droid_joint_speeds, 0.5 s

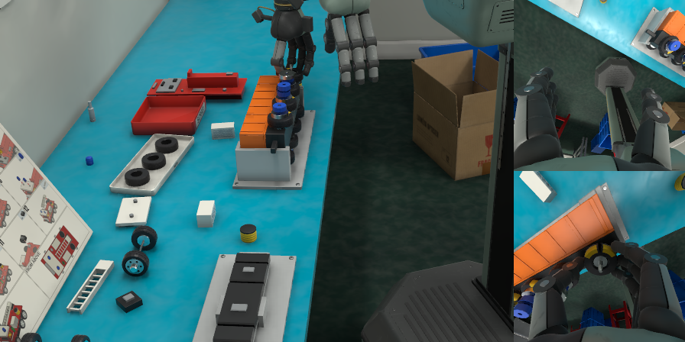R joints 120 38 -121 132 -66 9 -44, 403 -174 136, 1 0 -100, -74 -68 -1, 47, tips 0 -31 145, 23 25 146, 0 34 147, -23 25 146. L joints -27 137 50 124 -74 39 -109, 421 243 318, 0 0 -100, 0 -100 0, 126, tips 0 76 145, 23 -74 147, 0 -74 147, -23 -74 147. Torso joints 688. Base. Camera 826 1428 808, -17 -86 -49, -97 24 -7

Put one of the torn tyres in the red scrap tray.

[0.09, -0.04, -0.09, 0.01, 0.08, 0.03, -1.74, 0.75, 0.000, 0.002, 0.000, 0.000, 0.000, 0.000, 0.000, 0.001, 0.000, 0.000, 0.000, 0.000, 0.00, 0.00, 0.00, 0.00, 0.00, 0.00, 0.00, 0.00, 0.000, 0.000, 0.000, 0.000, 0.000, 0.000, 0.000, 0.000, 0.000, 0.000, 0.000, 0.000, 0.001, 0.000, 0.000, 0.000]
